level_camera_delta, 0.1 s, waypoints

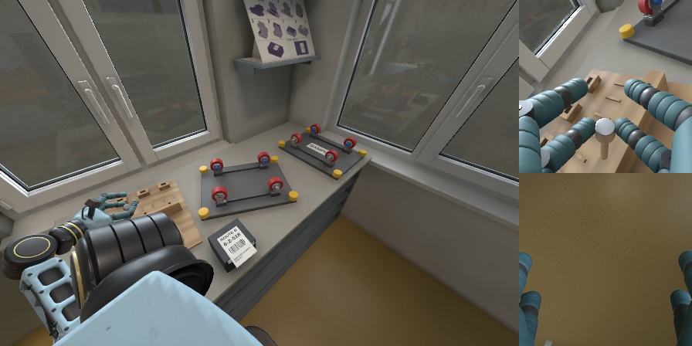R 328 693 -231, 0 100 0, 57 -1 82, 112, tips 19 -66 131, 19 66 131, -19 66 131, -19 -66 131. L -429 440 359, 18 36 92, 84 43 -33, 28, tips 19 22 131, 19 -22 131, -19 -15 130, -19 15 130. Base. Head 44 41. Camera 1266, 0 65 76, 100 0 0

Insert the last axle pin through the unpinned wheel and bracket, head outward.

R500500500t500500500i500500500m500500500r500500500 L594508504506553546499t500500500i500500500m500510496r500490496 B501500500 E499500
